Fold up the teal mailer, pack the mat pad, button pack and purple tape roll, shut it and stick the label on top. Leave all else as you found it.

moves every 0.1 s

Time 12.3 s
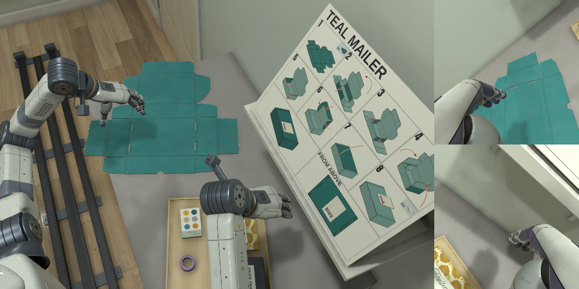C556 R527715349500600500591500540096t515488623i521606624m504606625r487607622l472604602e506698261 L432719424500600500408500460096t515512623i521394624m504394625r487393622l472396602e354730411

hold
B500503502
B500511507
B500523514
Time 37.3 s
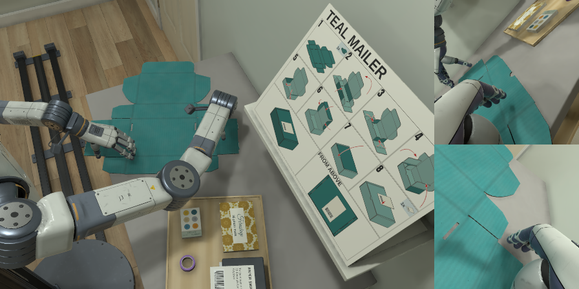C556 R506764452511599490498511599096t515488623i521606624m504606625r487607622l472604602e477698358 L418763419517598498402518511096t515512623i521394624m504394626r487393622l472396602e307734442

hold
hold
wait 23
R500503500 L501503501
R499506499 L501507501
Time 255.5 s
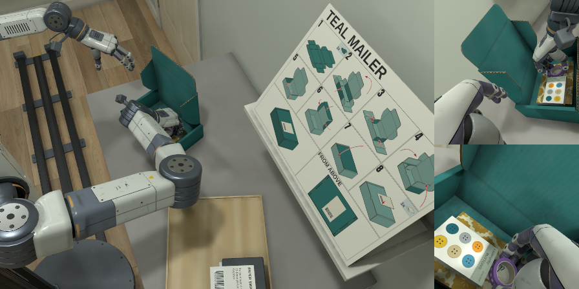C556 R458764444500600500571500571034t515520624i521569625m505570625r487564622l472565609e480691357 L416727483517598498402518512096t515512623i523394624m506394626r490459566l479461560e304692475

Rt500499500i500501500m500501500r500501500l500501500
Rt499497500i501503500m500503500r500503500l500503500
Rt500496500i501505500m500505500r500505500l500505500
Rt500488499i500514500m500513500r500514500l499519500
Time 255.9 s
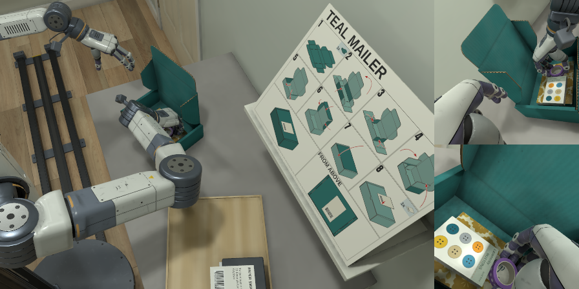C556 R458764444500600500571500571040t515518624i522572625m504573625r487567622l472568609e480691357 L416727483517598498402518512096t515512623i523395624m506394626r490459566l479461560e304692475

Rt500487500i500516500
Ri499515499m500507500r500512500l501512500
Rt500499500i499510499r500508499l501504500
Rt500503500i499503500m500502501
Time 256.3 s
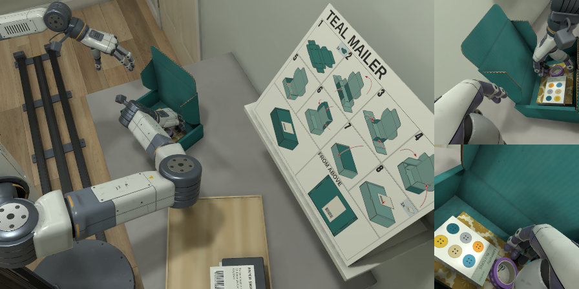C556 R458765444500600500571500571065t515506624i521589625m504583625r487582622l472586610e480691357 L416727483517598498402518512096t515512623i523394624m506394626r490459566l479461560e304692475

Ri500498501
Rt500509500i500493501m500499500
Rt501514499i500490500m500498500
R501501500499501500500t501515499i500491500m500497500
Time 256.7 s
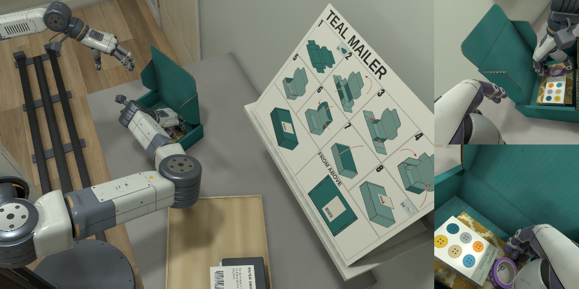C556 R458764444500600500571500571055t515514624i521584625m504582625r487584621l472586610e480691357 L416727483517598498402518512096t515512623i523395624m506394626r490459566l479461560e304692475

Rt500508500m500499500
R500496499t499492501i500501500m500501500r500499500l501499500
R500488499t499488501i500504500m500503500r501500500l501500500
R500473500e506483499
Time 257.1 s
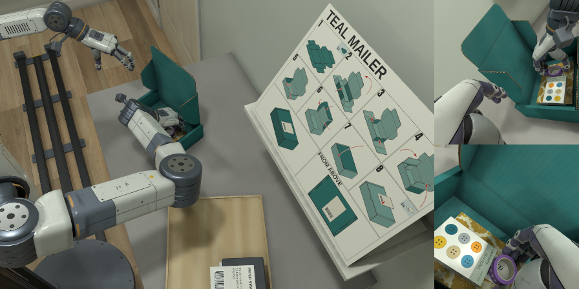C556 R458763444500600500571500570053t515514625i521582625m504582625r487584621l473586610e480690357 L416727483517598498402518512096t515512623i523395624m506394626r490459566l479461560e304692475

R499463500i500502500e507477500
R494461494e508478497
R487467487r499500500e507484495
R488479488
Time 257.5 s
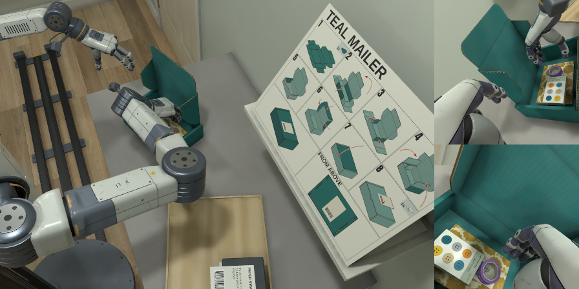C556 R455748442500600500571500570058t515510625i521584625m504583625r488584621l473586610e483682356 L416727483517598498402518512096t515512623i523395624m506394626r490459566l479461560e304692475

hold
hold
R500501501
hold
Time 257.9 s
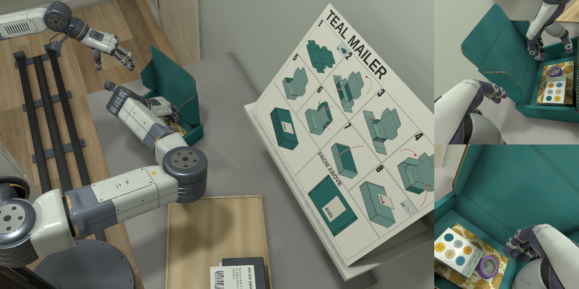C556 R454746440500600500571500570058t515510625i521584625m504583625r487584621l473586610e484681356 L416727483517598498402518512096t515512623i523395624m506394626r490459566l479461560e304692475

hold
hold
hold
R500500500
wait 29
Li500499500
Lt500504499i500494498m500497499r500501502
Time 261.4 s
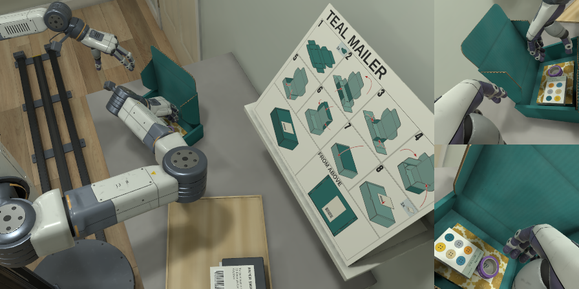C556 R454746440500600500571500570058t515510625i521584625m504583625r487584621l473586610e484681356 L416727483517598498402518512096t515512623i524393624m506394626r490459566l479461560e304692475

Lt498513494i499486492m499490494r499497520l501502507
Lt500520488i498481487m498484489r497470544l498488534
Lt503520485i498482485m498483487r494425540l493450544
Lt501512489m499489491r497420519l487418518
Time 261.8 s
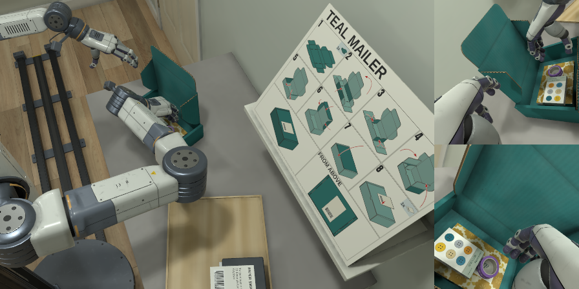C556 R454746440500600500571500570058t515510625i521584625m504583625r487584621l473586610e484681356 L416727483517598498402518512096t516533610i521373610m505376614r486410616l474432605e304692475

Lt500505494m499491493r501442494l490429491
Lt498502498r502476490l497463478
Lt499501499r501490494l502489488
Rt500499500 Lm500499499r500496497l502495494
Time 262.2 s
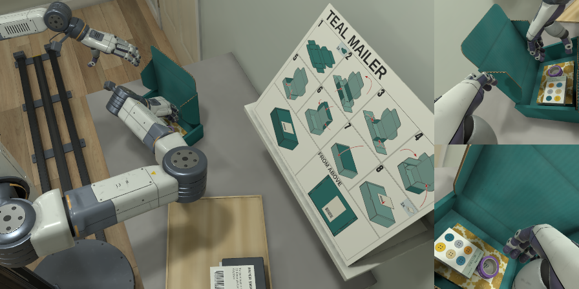C556 R454746440500600500571500570058t515510625i521584625m504583625r487584621l473586610e484681356 L416727483517598498402518513096t515536606i521370607m504370609r487370605l470378587e304692475

Rt500496501i501504501m500503501r500497500
Rt500489500i501510501m500509501r501480493l501489500
Rt500483499i502517500m501516501r502463476l504466491 Ll500499499
Rt500482498i502516499m502518500r502462453l506456470
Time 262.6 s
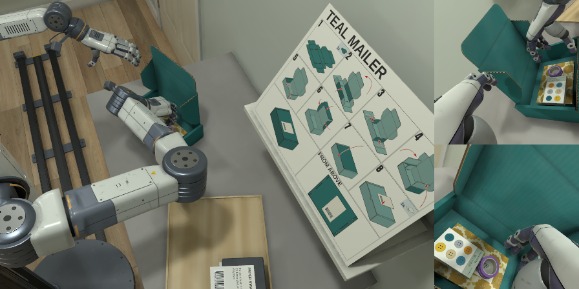C556 R454746440500600500571500570086t515496625i523599626m505596626r490553605l476560605e484681356 L416727483517598498402518512096t515537606i521370607m504370608r487369604l469375583e304692475

Ri502510498m502514499r499478454l504468454
Rr501493475l502488464
Rr501500491l500500482
Rr501500498l500501494
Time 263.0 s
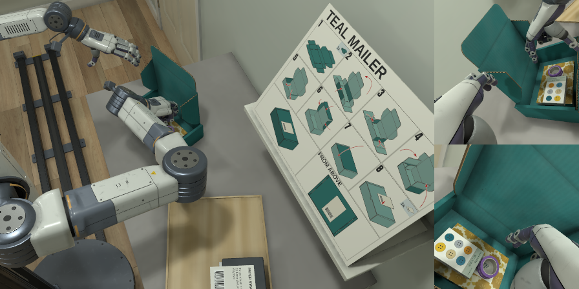C556 R454746440500600500571500570096t515488623i524605624m507606625r489540568l478539563e484681356 L416727483517598498402518512096t515537606i521370607m504370608r487369604l469375583e304692475

L500495500
Rr500500499l501500498 L500480500
L500465500
L499457500
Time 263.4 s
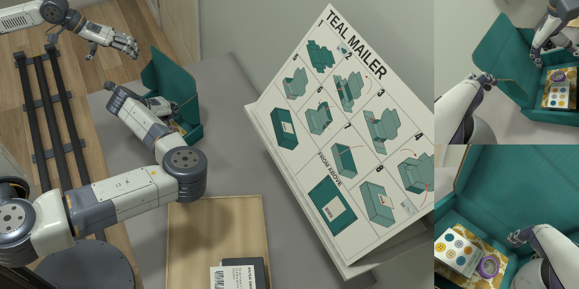C556 R454746440500600500571500570096t515488623i524605624m507606625r490540567l479539560e484681356 L416718483517598498402518512096t515537606i521370607m504370608r487369604l469375583e305690476

L499457500
L500457500
L500458500
L500457500
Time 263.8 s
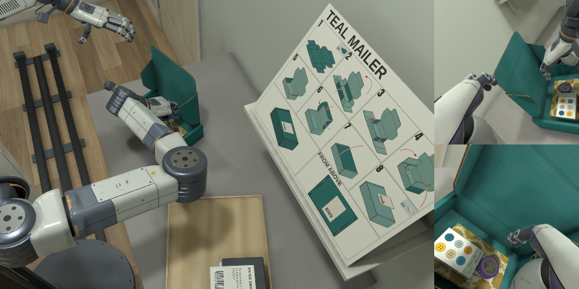C556 R454746440500600500571500570096t515488623i524605624m507606625r490540567l479539560e484681356 L416700483517598498402518512096t515537606i521370607m504370608r487369604l469375583e308686478

L500462500
L500478500
hold
L500500500
